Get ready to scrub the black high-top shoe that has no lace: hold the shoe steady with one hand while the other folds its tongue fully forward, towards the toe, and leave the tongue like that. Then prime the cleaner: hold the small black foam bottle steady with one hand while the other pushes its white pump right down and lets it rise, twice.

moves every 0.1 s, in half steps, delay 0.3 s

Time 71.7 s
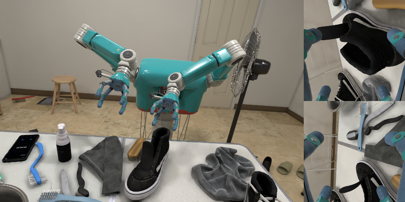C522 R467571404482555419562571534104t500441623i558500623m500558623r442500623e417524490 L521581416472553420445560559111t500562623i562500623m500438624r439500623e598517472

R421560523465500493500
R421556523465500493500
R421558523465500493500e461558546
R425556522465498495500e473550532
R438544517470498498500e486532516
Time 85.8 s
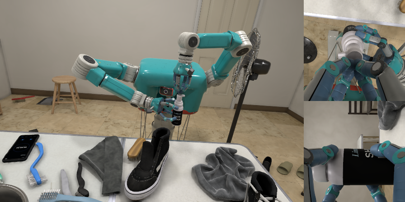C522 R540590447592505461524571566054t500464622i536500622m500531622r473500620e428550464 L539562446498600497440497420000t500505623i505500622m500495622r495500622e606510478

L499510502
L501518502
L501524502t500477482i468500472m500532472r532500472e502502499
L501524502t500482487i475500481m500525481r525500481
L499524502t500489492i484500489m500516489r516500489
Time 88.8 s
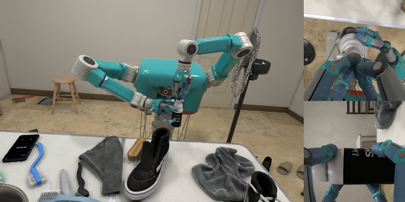C522 R540592447592506461524570567057t500462622i539500623m500532622r471500621e428551464 L538570447497600497440495420000t500505622i504500622m500494622r495500622e607512477

L502480501m500537464r537500463
L501470502
L501458502
L501444502
L501422502
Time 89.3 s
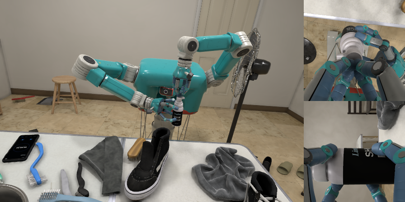C522 R540590447592505461524571566057t500462622i539500623m500532622r471500621e428550464 L539565446498600497440496420000t500506623i504500622m500494622r495500622e606511478

L501410502
L499422502e480482520
L499442502
L501468502
hold
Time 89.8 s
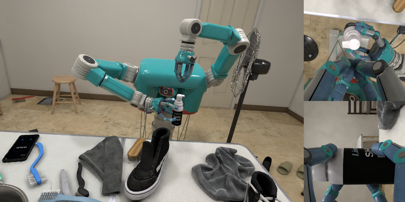C522 R540591447592505461524571566058t500462622i539500623m500532622r471500621e428550464 L539547447498600498440497420000t500506623i505500622m500494622r495500622e602507482

Lt500476482i468500472m500532472r532500472
Lt500482487i476500481m500525481r525500481
Lt500489492i484500489m500516489r516500489
Lt500495497i494500496m500506496r507500496
Lt500497498i496500498m500504498r504500498
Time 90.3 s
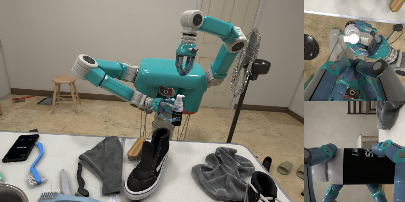C522 R540591447592505461524571567058t500462622i539500623m500532622r471500621e428550464 L539543447498600497440497420000t500506623i505500622m500494622r495500623e601506483

L499498502t500497498i496500498m500504498
hold
L501498502r505500497
Lm500505497
L501498502
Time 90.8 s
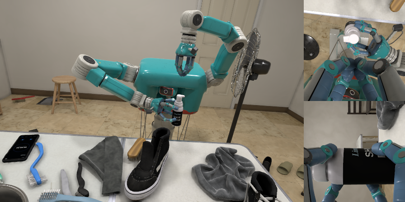C522 R540591447592505461524571567058t500462622i539500623m500532622r471500621e428550464 L539543447498600497440497420003t500508623i506500623m500492623r494500623e601506483

R489498497500504500500 Lt500502500i502500500m500499500r499500500
R468498488500510500500 Lt500528507i528500507m500473507r472500507
R444496476500520500500e460492529 Lt500550505i558500504m500443504r442500504
R420496466500528500500e449488543 Lt500558498i563500498m500438498r437500498
R409496461500532500500e446496552 Lt500541493m500456493
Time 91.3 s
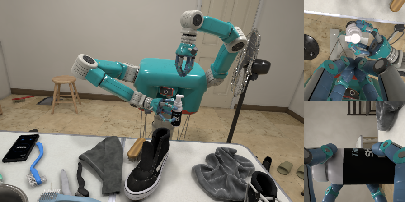C522 R537591446591505458526571566058t500462622i539500623m500532622r471500621e426551466 L539543446498600497440497420014t500515625i512500625m500487625r488500625e601506482

R404498460500534500500e446496554 Li521500493m500479493r479500493
R406496459500532500500e453496554 Lm500493497
R404494458498534499500
R404498458500534500500
R404498458500534500500 Lt500499500
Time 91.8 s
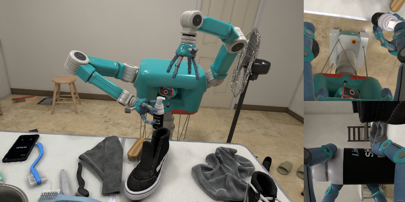C522 R513591434575505434544571556058t500462622i539500623m500532622r471500621e412548479 L539543446498600497440497420126t500573623i573500624m500427624r427500624e601506483

R406496459500534500500 Li499500500m500501500r501500500
R406496459500534500500
R406496457500534500500e486494533
R406496457500534500500
R406494457500532500500
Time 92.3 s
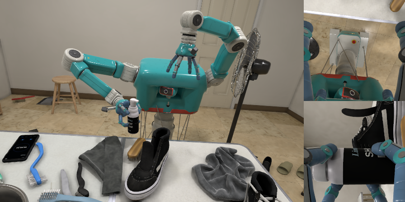C522 R489591423553505415558571541058t500462622i539500623m500532622r471500621e404549490 L539543447498600497440497420126t500573623i573500623m500427624r427500623e601506482

R404496458500534500500
R406496457498534499500
R408496459498534501500
R406496457500534500500e502496499
R406496457500534500500e506492492
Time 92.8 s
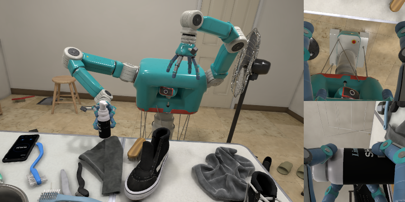C522 R460591409522505402568571519058t500462622i539500623m500532622r471500621e400549499 L539543447498600497440497420126t500573623i572500623m500428624r428500623e601506482

R412504459500532500500
R422520463500528500500
R443538474500522500500
R472554487500512500500
R491558498r533500481
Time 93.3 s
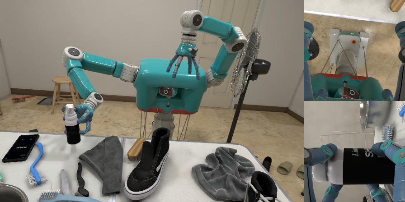C522 R437592398494505400571571500058t500462622i539500623m500532622r471500621e401548498 L539543447498600497440497420126t500573623i572500623m500428624r428500623e601506482

R498550501
R501536502
R501524502
R501512502
R501502502
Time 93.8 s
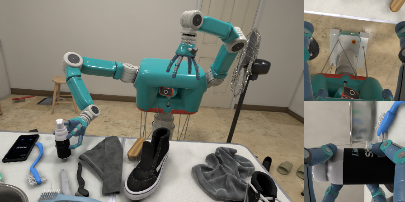C522 R431608395487505401571571494058t500462622i539500623m500532622r471500621e403555489 L539543446498600497440497420126t500573623i572500623m500428624r428500623e601506482

hold
hold
hold
hold
R502498499
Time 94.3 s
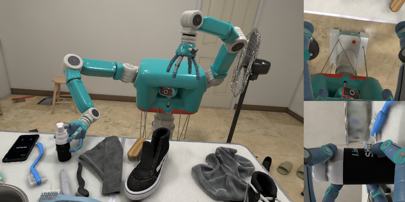C522 R431610395487505401570571494058t500462622i539500623m500532622r471500621e404556488 L539543447498600497440497420126t500573623i572500623m500428624r428500623e601506482

hold
hold
hold
hold
hold
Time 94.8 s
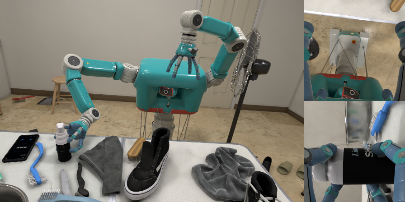C522 R431610395487505401570571494058t500462622i539500623m500532622r471500621e404556488 L539543447498600497440497420126t500573623i572500623m500428624r428500623e601506482

hold
Rt500528490i460499482m499466483r531499483
Rt500513497i480500495m500483495r515500495
Rt500499500i500500501m500500501r500500501
Rt500498500i502500500m500502500r499500500
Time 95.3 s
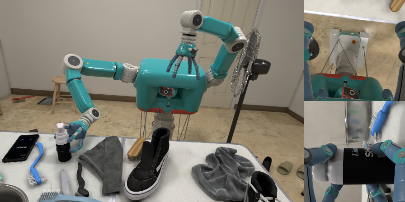C522 R431610395487505401570571494058t500462622i539500623m500532622r471500621e404556488 L539543447498600497440497420126t500573623i572500623m500428624r428500623e601506482

Rt500497500i503500500m500503500r498500500
Rt500497500i502500500m500504500r497500500
Rt500491500i508500500m500513500r485500500
Rt500483500i515500499m500521500r475500500
Rt500487500i513500499m500518500r479500500
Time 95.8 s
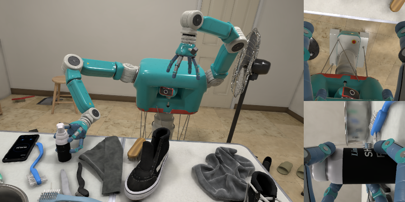C522 R431610395487506401570571495065t500458622i543500623m500536623r467500622e404556488 L539543447498600497440497420126t500573623i572500623m500428624r428500623e601506482

Rt500496500i506500499m500509500r490500500
Ri500500499m500502500
Ri498500500m500499500
hold
R503492518
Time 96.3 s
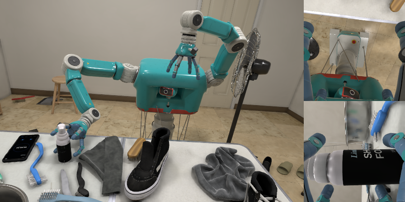C522 R431610395487505401570571494097t500445623i555500623m500555623r446500623e404556488 L539543447498600497440497420126t500573623i572500623m500428624r428500623e601506482

R504486538
R504476559e482484540
R501466574e476480558
R499450581e472478580
R497434580
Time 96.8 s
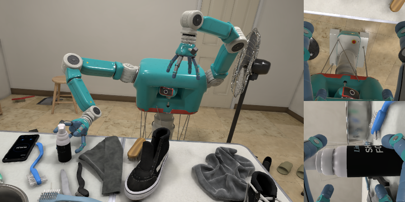C522 R432608400487506401571571494095t500446623i554500623m500554623r446500623e402555490 L539543447498600497440497420126t500573623i572500623m500428624r428500623e601506482

R498430563
R500438539500500500500
R501460518
R502482506
hold
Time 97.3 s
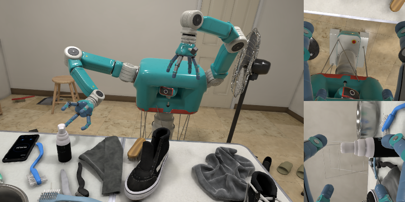C522 R431592419487505401570571494095t500446623i554500623m500554623r446500623e395550516 L539543447498600497440497420126t500573623i572500623m500428624r428500623e601506482

hold
hold
hold
hold
hold
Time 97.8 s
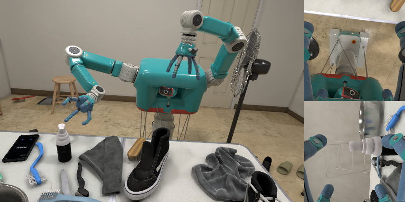C522 R432590420487505401570571494095t500446623i554500623m500554623r446500623e395549518 L539543447498600497440497420126t500573623i572500623m500428624r428500623e601506482

hold
hold
hold
hold
hold
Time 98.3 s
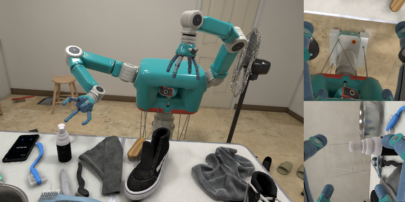C522 R432590420487505401570571494095t500446623i554500623m500554623r446500623e395549518 L539543447498600497440497420126t500573623i572500623m500428624r428500623e601506482

hold
hold
hold
hold
hold
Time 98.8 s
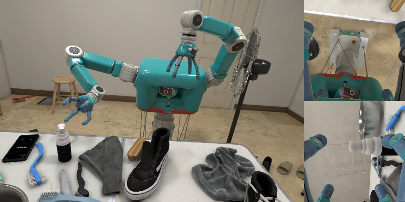C522 R432590420487505401570571494095t500446623i554500623m500554623r446500623e395549518 L539543447498600497440497420126t500573623i572500623m500428624r428500623e601506482

hold
hold
hold
hold
hold
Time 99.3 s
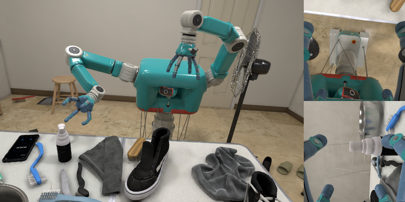C522 R432590420487505401570571494095t500446623i554500623m500554623r446500623e395549518 L539543447498600497440497420126t500573623i572500623m500428624r428500623e601506482

done
